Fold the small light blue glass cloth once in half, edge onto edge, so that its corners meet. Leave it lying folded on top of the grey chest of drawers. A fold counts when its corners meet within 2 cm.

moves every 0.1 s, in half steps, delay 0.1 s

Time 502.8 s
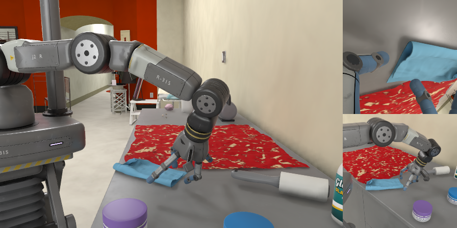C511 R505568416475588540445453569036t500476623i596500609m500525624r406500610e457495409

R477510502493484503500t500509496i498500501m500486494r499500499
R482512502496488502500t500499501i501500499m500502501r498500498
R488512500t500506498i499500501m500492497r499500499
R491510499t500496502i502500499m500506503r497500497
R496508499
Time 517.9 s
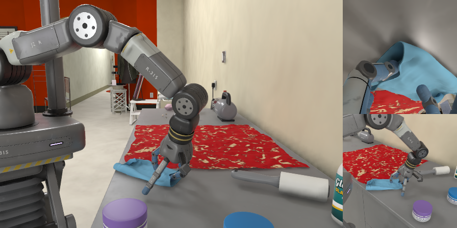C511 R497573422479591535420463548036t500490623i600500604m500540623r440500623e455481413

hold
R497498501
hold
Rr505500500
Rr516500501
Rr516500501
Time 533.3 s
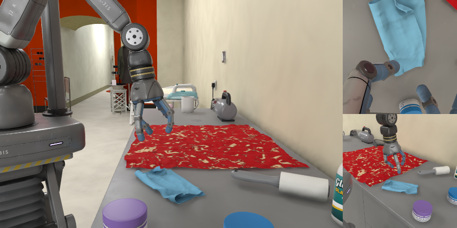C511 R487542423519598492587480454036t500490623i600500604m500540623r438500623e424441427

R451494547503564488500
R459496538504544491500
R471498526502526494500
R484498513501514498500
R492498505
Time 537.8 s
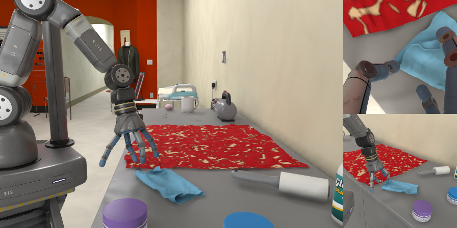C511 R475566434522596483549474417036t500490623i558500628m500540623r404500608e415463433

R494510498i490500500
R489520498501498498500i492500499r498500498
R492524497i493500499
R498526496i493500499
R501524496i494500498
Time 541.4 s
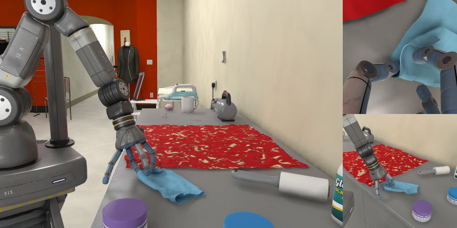C511 R479573426534590474544460420036t500491623i528500623m500540623r404500608e421465434

hold
hold
hold
R501498503
R506498506503500502500
R510498507503500507500
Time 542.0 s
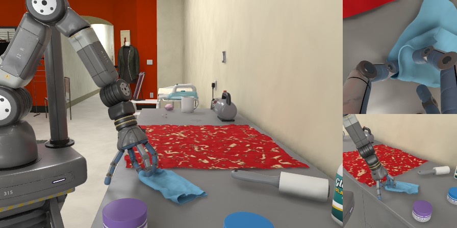C511 R480573426534590474544460420036t500491623i528500623m500540623r404500608e422466434

R511500505502498511500
R509502504504498519500
R508502503504500524500
R505504503502500523500
R501504503501498520500
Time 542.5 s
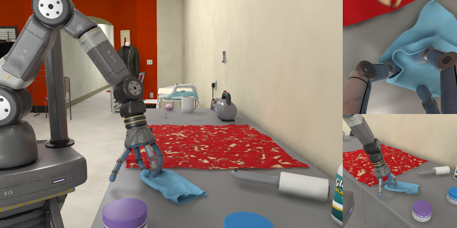C511 R483574427521595476549469419036t500491623i528500623m500540623r404500608e426468433

R499502502t500499501
R497500501501500503500
Rt500498501
R498500499
Ri510500500
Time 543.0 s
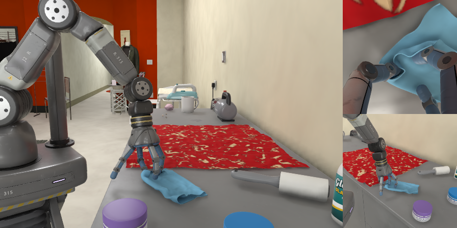C511 R483575428513597477552474419034t500492622i528500623m500540623r404500608e429470434

Ri515500502
Ri515500502
Ri516500501
Ri515500500
Ri514500500
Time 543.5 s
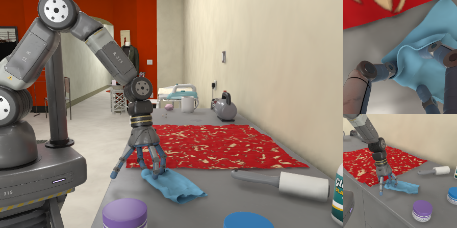C511 R483574428513597477552474419035t500491623i539500624m500540623r404500608e429470433

Ri513500500
Ri510500500
hold
hold
hold
R498496499499500497500
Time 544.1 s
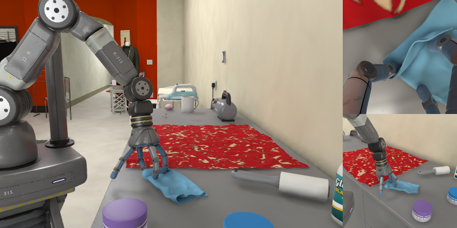C511 R483575428513597477552474419035t500491622i548500623m500540623r404500608e429470433

R500492500499498494500
R503492502498490496500
R507496504498482499500
R510498507500476500500
R510498507500474500500
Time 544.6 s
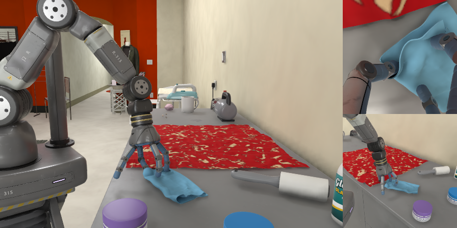C511 R485574429517596478559472424036t500490623i553500623m500540623r404500608e428469434

R505502503502484501500
R500504500
R498504499503500499500
R498506499
hold
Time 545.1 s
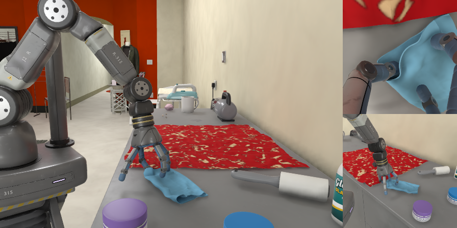C511 R486575429519596481566474430034t500492622i553500623m500540623r404500608e429470433

hold
Ri508500500
Ri506500500
Ri506500500
Ri506500500
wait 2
Ri506500500
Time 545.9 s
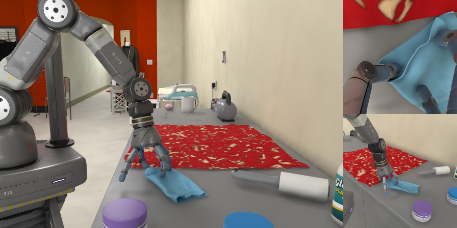C511 R486575429519596482566474430033t500493622i559500624m500540623r404500608e429470433

hold
Ri506500500
Ri506500499
Ri506500499
Ri506500499
hold
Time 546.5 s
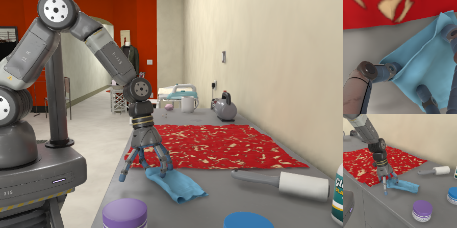C511 R486575429519596482566474430033t500493621i567500624m500540623r404500608e429470433

R495502497
R491502492i501500500
R487502487
R485502483
R485500483
R487500484
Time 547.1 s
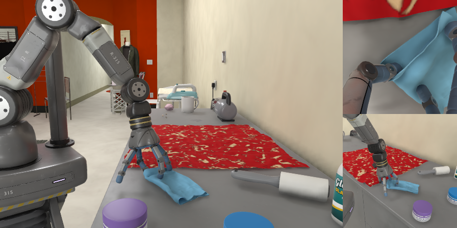C511 R485575427519596482566474430033t500493621i569500623m500540623r404500608e428469432

R490498489
R495492497497500501500
R498490503494500501500
R497492512
R494496517
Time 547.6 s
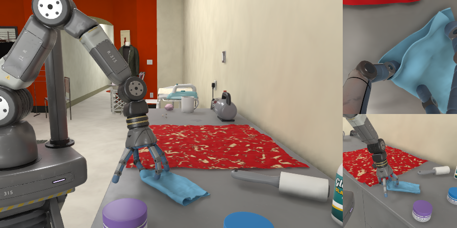C511 R483574426519596480566473430036t500491623i569500623m500540623r404500608e427468432

R490496522
R488496526
R486496529501500498500
R486488525503500499500
R490472520506500502500
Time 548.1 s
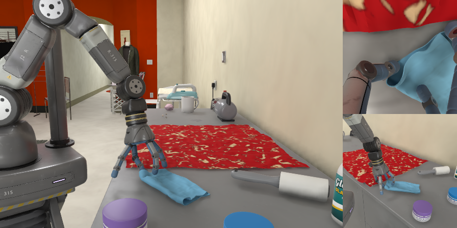C511 R481573432519596479566472431036t500490623i569500623m500540623r404500608e425468435

R489456510508500505500
R490438501512500510500
R493446496511500509500
R497472498
R498492499501500503500
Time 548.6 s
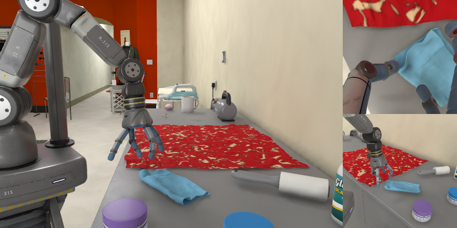C511 R479562434513598487568481429036t500490623i569500623m500540623r404500608e418464433

hold
hold
R491480499t500479501i522500489m500497500r501500501
R484458499t500461500i526500486m500509500
R478438497t500462501i519500489m500517500
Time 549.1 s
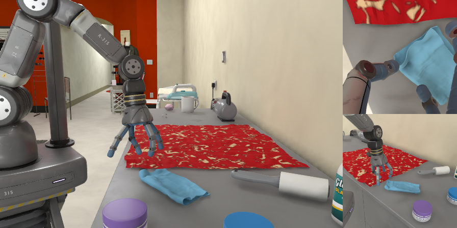C511 R478560434512598487568482429040t500486624i574500622m500539623r404500608e416463432

R473426494t500472499i511500492
R469424492
R469428492
R476444494t500498499
R483462494
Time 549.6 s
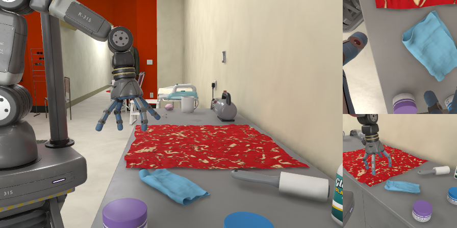C511 R471541433513598487568482429097t500445624i596500609m500555623r405500609e401459430

R491480496
hold
hold
hold
hold
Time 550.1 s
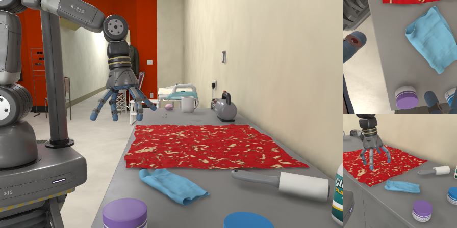C511 R469536432512598487568482429098t500444623i596500608m500556623r405500609e398459429

hold
hold
hold
hold
hold
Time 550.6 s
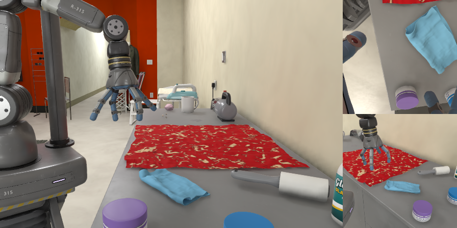C511 R469536432512598487568482429098t500444623i596500608m500556623r405500609e398459429

hold
hold
hold
hold
hold
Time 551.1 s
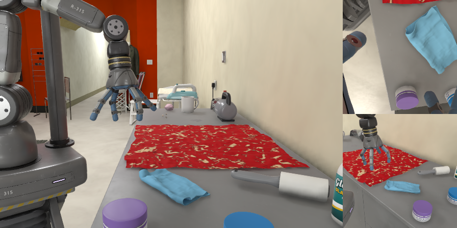C511 R469536432512598487568482429098t500444623i596500608m500556623r405500609e398459429

done
